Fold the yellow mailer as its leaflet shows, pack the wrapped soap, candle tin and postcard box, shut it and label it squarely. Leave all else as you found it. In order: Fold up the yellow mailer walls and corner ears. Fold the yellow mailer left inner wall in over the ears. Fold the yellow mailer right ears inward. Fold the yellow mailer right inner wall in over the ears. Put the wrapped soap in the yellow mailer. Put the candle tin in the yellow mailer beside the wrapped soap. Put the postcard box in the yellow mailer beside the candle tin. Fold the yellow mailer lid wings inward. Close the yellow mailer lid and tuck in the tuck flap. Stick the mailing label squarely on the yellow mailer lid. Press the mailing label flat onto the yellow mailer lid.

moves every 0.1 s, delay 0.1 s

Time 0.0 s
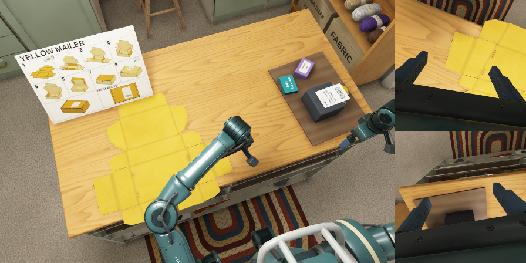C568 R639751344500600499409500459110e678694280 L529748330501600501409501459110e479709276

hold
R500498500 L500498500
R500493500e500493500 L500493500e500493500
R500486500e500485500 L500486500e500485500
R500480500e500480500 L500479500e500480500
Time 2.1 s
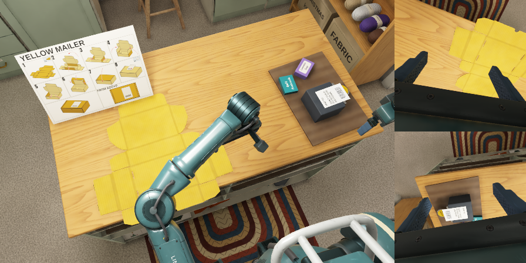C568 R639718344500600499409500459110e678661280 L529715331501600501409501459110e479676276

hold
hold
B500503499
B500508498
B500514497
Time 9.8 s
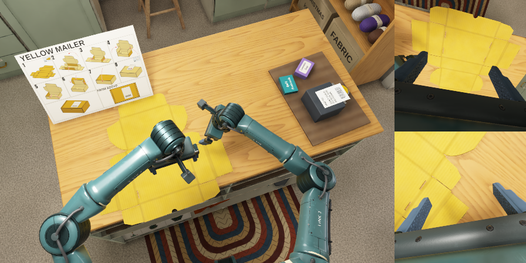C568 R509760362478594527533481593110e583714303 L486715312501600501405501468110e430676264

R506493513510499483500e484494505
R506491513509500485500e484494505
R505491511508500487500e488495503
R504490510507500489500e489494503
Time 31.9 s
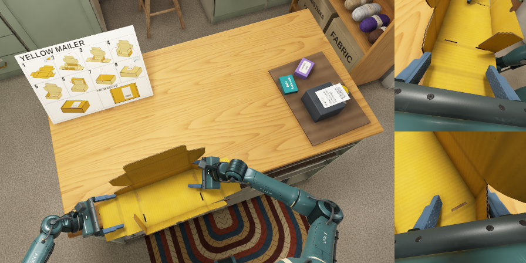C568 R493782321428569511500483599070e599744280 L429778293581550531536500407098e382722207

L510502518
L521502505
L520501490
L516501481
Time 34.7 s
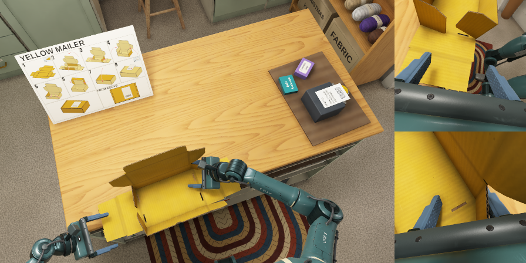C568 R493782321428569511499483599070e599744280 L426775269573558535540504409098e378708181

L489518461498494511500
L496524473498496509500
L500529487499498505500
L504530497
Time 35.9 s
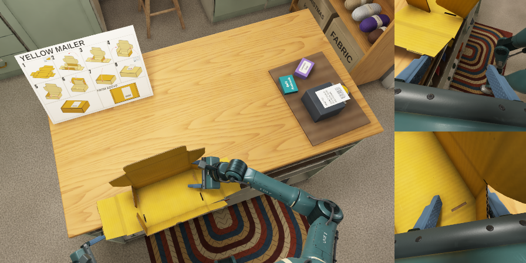C568 R493782321428569511499483599070e599744280 L433775258558565550549521416098e380700171

L526476516511500502500
L529483517511500502500
L526490515509500501500
L521495512507500501500
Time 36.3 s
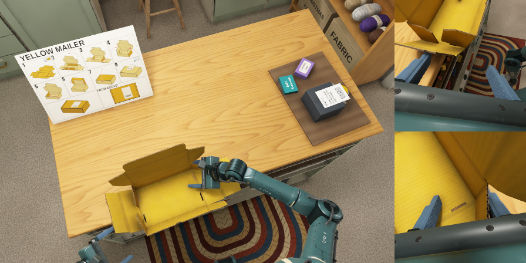C568 R493782321428569511499483599070e599744280 L444766265556557560549536420098e379703174

L518498509505499501500
L519499510504499501500
L522500512504500501500
L521501515503500501500
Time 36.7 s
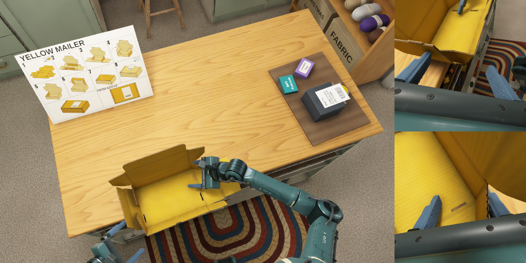C568 R493782321428569511499483599070e599744280 L453764269555553565548543424098e379710180

L510501521501499501500
L499501527500499502500e500511522
L494501530499499502500
L496502528498498502500
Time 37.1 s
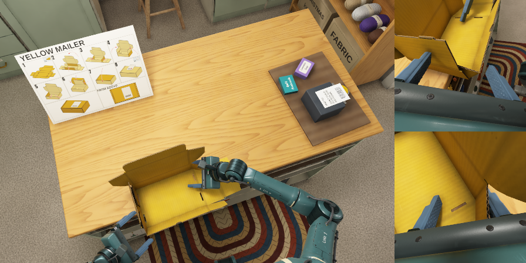C568 R493782321428569511499483599070e599744280 L456764278553553566548545425098e379717189

L505502519497498502500
L512501512495497503500
L516502510491496503500
L516504510488495503500
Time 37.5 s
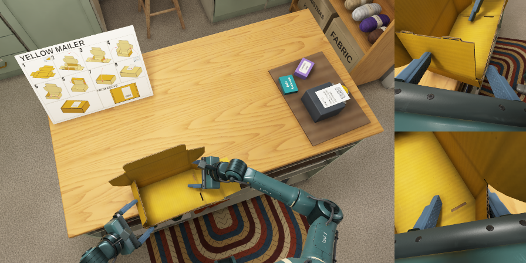C568 R493782321428569511499483599070e599744280 L459765285548559565550542424098e381723198

L512505508485495504500
L509506507483495504500
L506506506481496503500
L503506505482497503500
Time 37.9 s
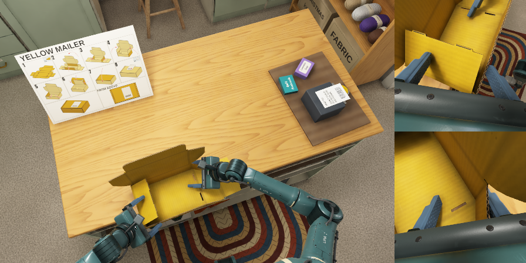C568 R493782321428569511499483599070e599744280 L464766288539577550555524420098e385727213

L500507503485501506500
L497508501489506508500
L494509500492510510500
L493509500495512512500
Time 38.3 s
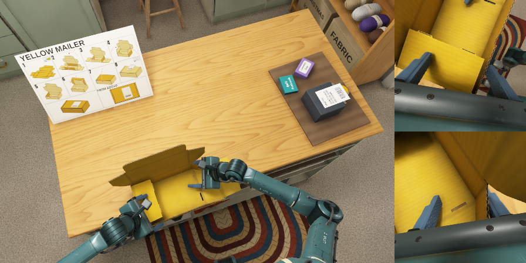C568 R493782321428568511499483599070e599744280 L464768288533588534546516413098e388725222

L492508499496514512500
L492506498497515511500
L492506496498516510500
L492506496499517508500e499490505
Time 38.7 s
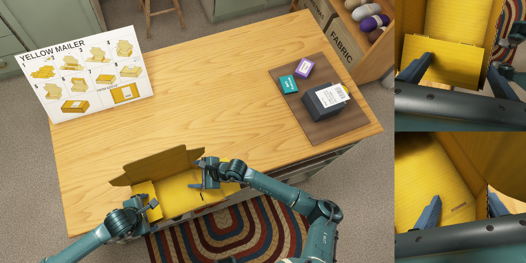C568 R493782321428568511499483599070e599744280 L462770287524593526526520406098e389723227

L492506495499517508500e498492503
L492505494499517508500
L492505495499517508500
L492505496500518507500
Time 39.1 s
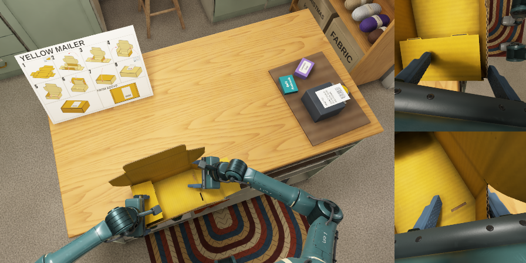C568 R493782321428568511499483599070e599744280 L459771285518596521499522402099e389719229

L492504497500518506500
L492504498500518505500
L492504499500518505500
L493504499501517505500
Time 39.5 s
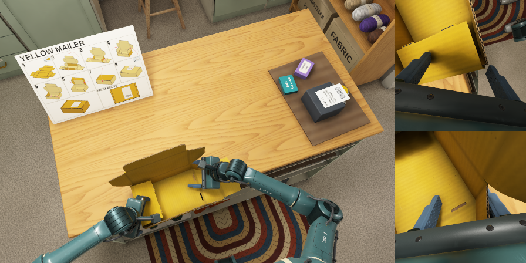C568 R493782321428568511499483599070e599744280 L456771285515597519472523407099e388718228

L496503499500510503500
L498503499
hold
hold
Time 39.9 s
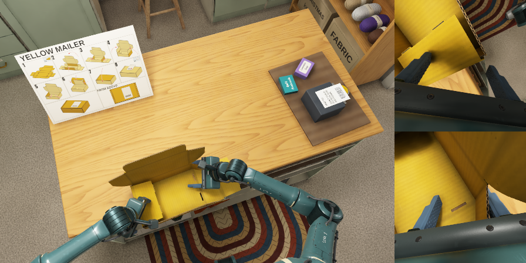C568 R493782321428568511499483599070e599744280 L454771284513597519460523411099e388717228

L498502502500508502460
L498502506501515504460
L498502507501518505460
L498502507501518505465
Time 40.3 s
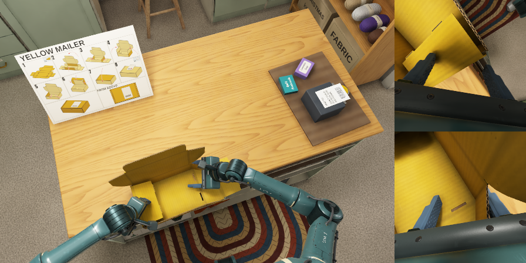C568 R493782321428568511499483599070e599744280 L454771287512597519444522420076e388716230

L498502506501518505500
L498502506501518505500
L498503506502518505500
L500503506502518505500
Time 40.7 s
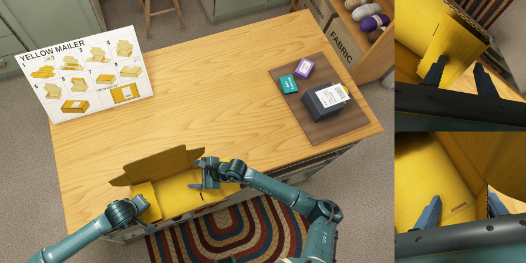C568 R493782321428568511499483599070e599744280 L454771289510598520421520442050e389715232

L501502506502518504500
L502502506502517504500
L502504506502515506500
L503507506500512507500
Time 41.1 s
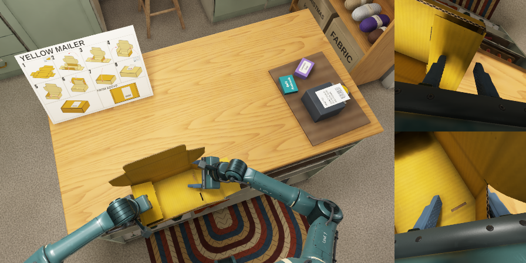C568 R493782321428568511499483599070e599744280 L454771291507598521409515461050e391714235

L502513505498506509500
L501518503497501511500
L499521502497499508500
L498521501498498505500
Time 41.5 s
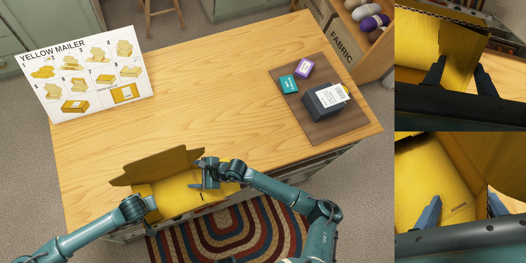C568 R493782321428568511499483599070e599744280 L455777292496598517406502466050e396715241

L497514500
hold
L499503501499500500500
hold
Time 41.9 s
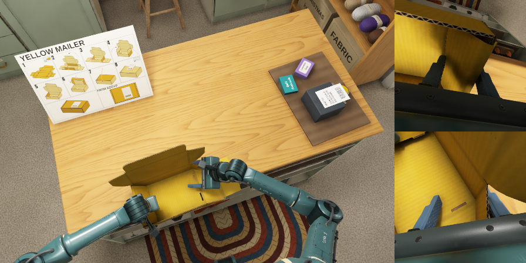C568 R493782321428568511499483599070e599744280 L455780292494598517407500464050e396717241

hold
L497502500500500501460
L495503499500500501460
L493503499499500502460
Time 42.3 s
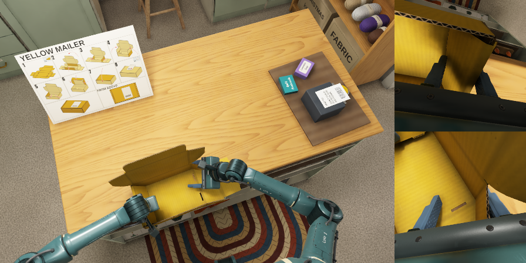C568 R493782321428568511499483599070e599744280 L454781292493598516406499465033e396717241

L493503499499500502462
L493503499
L492504499499499502500
L492504499
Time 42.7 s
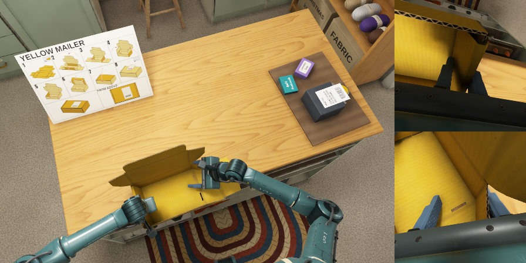C568 R493782321428568511499483599070e599744280 L453781291494598517407500464021e395716240

hold
hold
hold
hold
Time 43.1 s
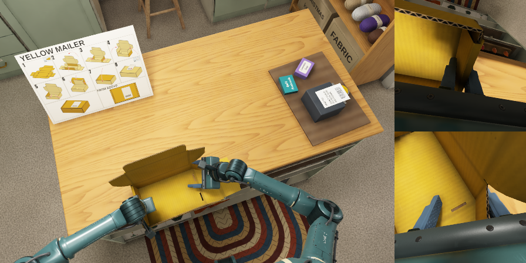C568 R493782321428568511499483599070e599744280 L451781291493598516407500464009e394716239

hold
L499508501498500503497
L499510501
L499512501
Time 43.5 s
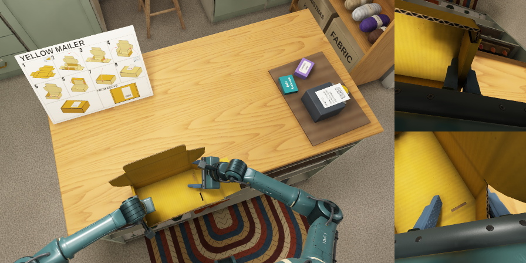C568 R493782321428569511499483599070e599744280 L451781291492598516406499465009e395716239

L499514501499499502505
L499516501
L499514501
L500510501
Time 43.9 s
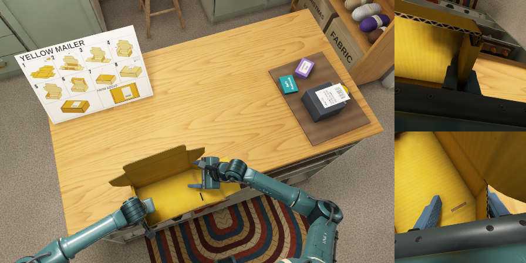C568 R493782321428568511499483599070e599744280 L451783291492598517407499464010e395717239

L500506501
hold
hold
R501508496502499496528 L500505501498500502490
R502497496501498496500
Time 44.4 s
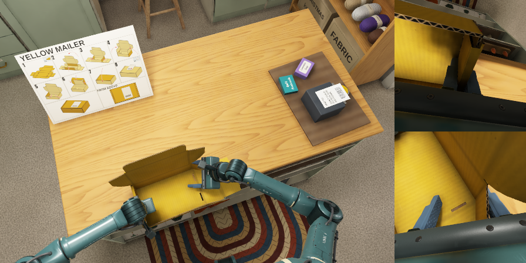C568 R493782321429569510499484599074e599744280 L451783291492598516407498464010e395717239

R510494499499495500500 L499505502499501501500
R519495504497493505500 L498504503499501501500
R524498506495492508500 L498503503499502501500
R525499506494491509500 L498502503499503501500
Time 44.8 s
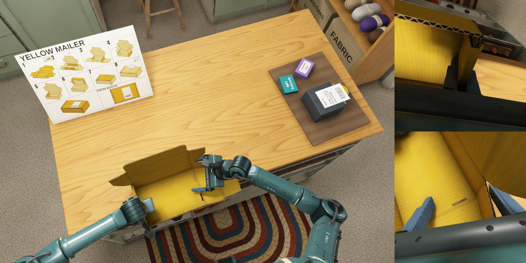C568 R500780321424565500490488599098e604741279 L451783292493598517406499467009e395717239

R524498506494491509500 L498502503500503501500
R523498505494491509500 L498501503500503501500
R519499500492490508500
R514501494492489507500 L499501501
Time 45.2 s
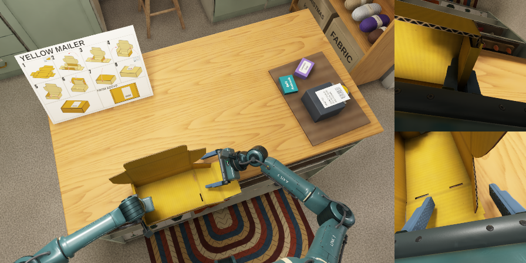C568 R509779323418556486479495598098e606741277 L451783293494598517405499470009e394717239

R508501482495492504500
R502501472
R490501473
R479502479
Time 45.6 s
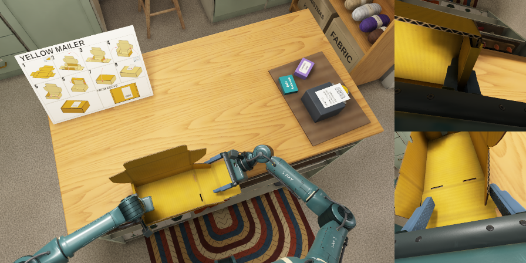C568 R510779314418551475471500596098e609742274 L450783293494598517405499470009e394717239

R470502486
R472501493
R501500502
R534500507
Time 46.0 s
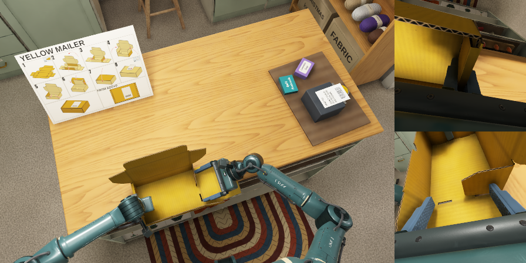C568 R503779310418551475471500596098e606744275 L450783293494598517405499470009e394717239

R549500503
R547500494
R538500480
R526500472
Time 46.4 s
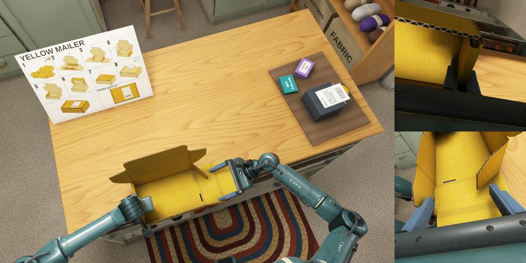C568 R521779309417551475471500596098e619736267 L450783293494598517405499470009e394717239

R503501477
R482501490
R477501505
R483500518
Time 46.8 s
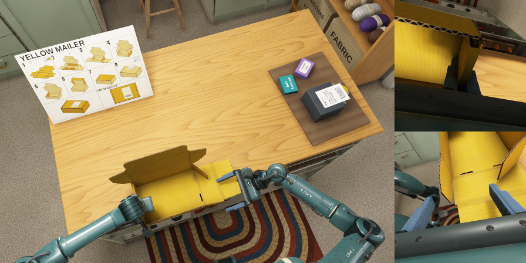C568 R520779302417551475471500596098e619736266 L451783293494598517405499470009e394717239

R487500524
R486500526
R481500523
R477501517
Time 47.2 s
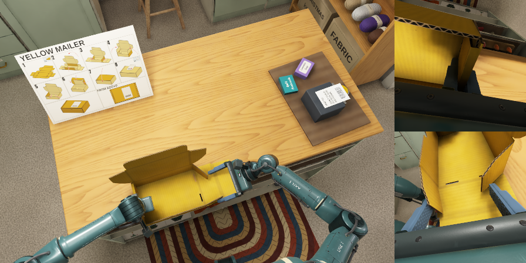C568 R513779312418551474470500595098e610741273 L450783293494598517405499470009e394717239

R475501503
R475501490
R475500485
R474501484
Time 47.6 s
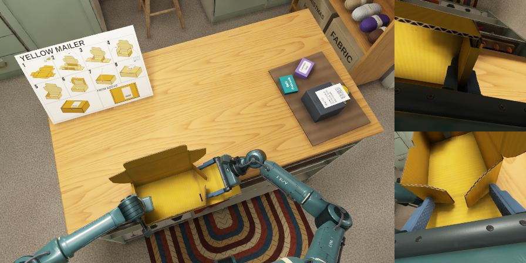C568 R502779311418551475471500596098e604744276 L450783293494598517405499470009e394717239

R472501485
R472500488
R481500493
hold
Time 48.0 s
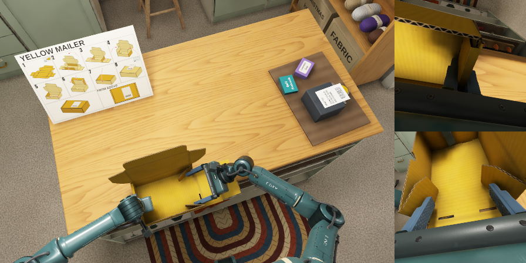C568 R491779306418551475471500596098e599747277 L450783293494598517405499470009e394717239

hold
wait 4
R500501500
R500501499
hold
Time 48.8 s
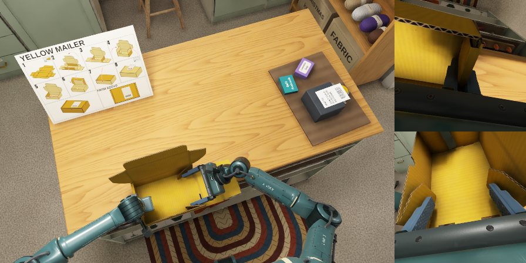C568 R491779306417550475471500596098e599747277 L450783293494598517405499470009e394717239

hold
hold
R521499507500499500490
R542497513500499500490
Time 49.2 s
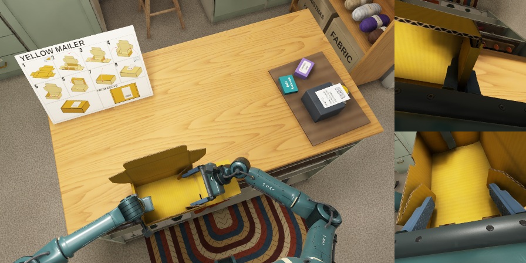C568 R492779306417550474470500595098e601746277 L450783293494598517405499470009e394717239

R551496517500500500460
R549496515499501500463
R549494510493508497500
R549492504487517494500
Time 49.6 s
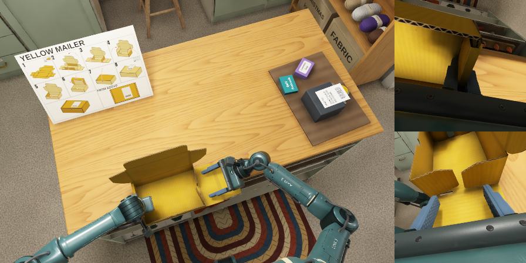C568 R517778313417551476475505597065e613739272 L451783293494598517405499470009e394717239

R546492500483522493500
R542494499482523493500
R535497499482524492500
R529499499482524492500
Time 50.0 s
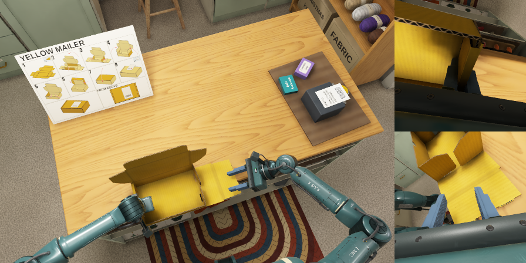C568 R534775313417555489506528596051e628723263 L451783293494598517405499470009e394717239

R521502499483523492500
R516506498483523492500
R514507498482524492500
R514507497482524492500
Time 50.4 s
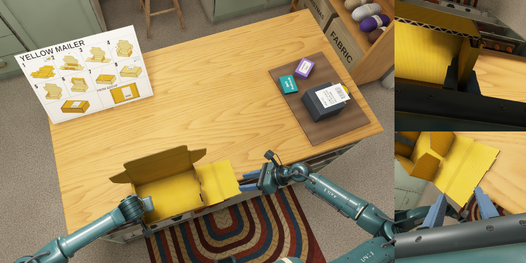C568 R543777312424565503546550573051e633711260 L451783293494598517405499470009e394717239

R513506498482524492500
R513507497482524492500
R513507497483524492500
R513508497483523492500
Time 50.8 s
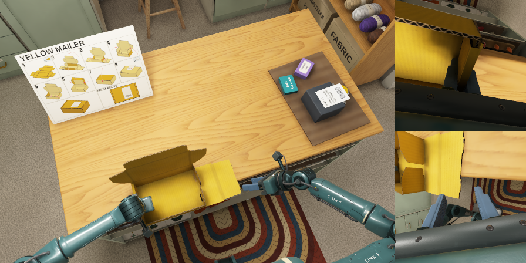C568 R549780311435576509573558537051e634705259 L451783293494598517405499470009e394717239

R510514496487519494500
R507522495493513497500
R502528495497507499500
R496528497
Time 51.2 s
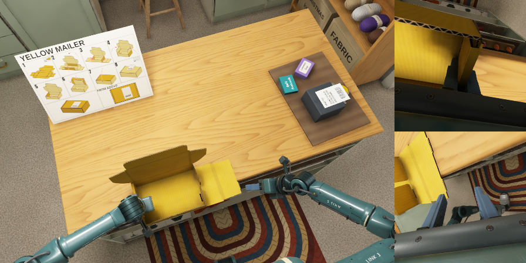C568 R552787309442580512581557514051e634707259 L451783293494598517405499470009e394717239

R487519496
R480506493
R484488496500499499500
R490473500500497500500
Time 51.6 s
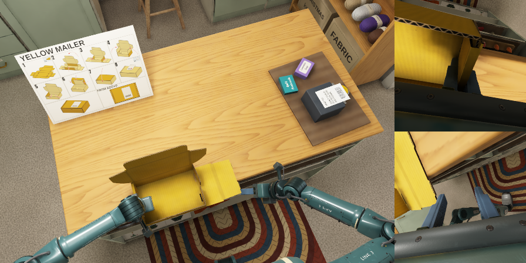C568 R546791307443581512582556513049e632713260 L450783293494598517405499470009e394717238

R486463504500493501500
R481461506499489501500
R475463509499489500500
R471466511500489500500e485520520
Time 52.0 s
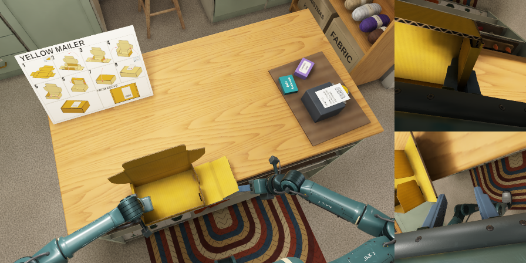C568 R541777309441581505580556522050e631714263 L450783293493598517405499469009e394717239

R467470510500490501500
R464473508500490501500
R462478506500493500500
R460482503
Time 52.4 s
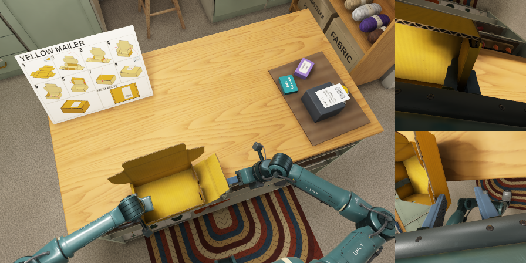C568 R526765313441581496575556534050e620724275 L450783293493598517405499469009e394717239

R462489500
R464494497500500500500
R468500494501501496500
R471504492503502492500
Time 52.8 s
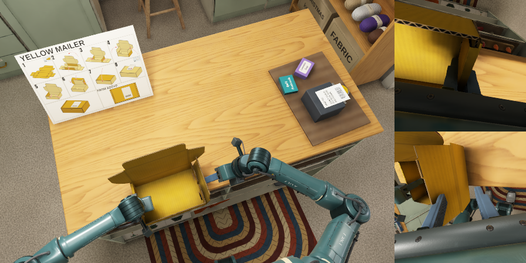C568 R508761312443582496577554534051e607731284 L450783293493598517405499469009e394717239

R474511491504502490500
R477516493503502490500
R486511496502501493500
R495504499
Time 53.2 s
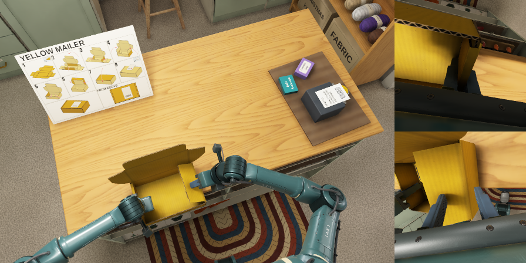C568 R499765309454589501584542535050e595734290 L450783293494598517405499469009e394717239

hold
hold
R499506500502501494500
R498511500504501487500
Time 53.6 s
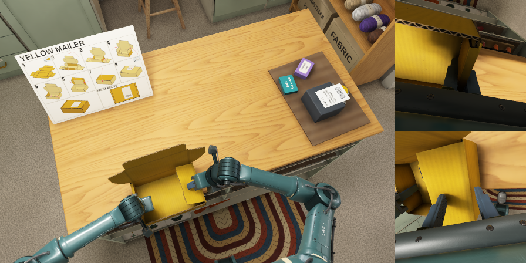C568 R499766309456590502584541535051e594734291 L450783293494598517405499469009e394717239

R498513501505501484500
R499513501505502485500
R499514501505503486500
R498516501505502486500
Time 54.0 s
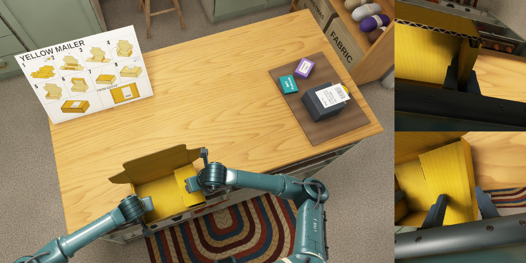C568 R498771308477597510592519535051e583734295 L450783293494598517405499469009e394717239

R499517501504502488500
R500518501503502490500
R502519501502501494500
R502518501
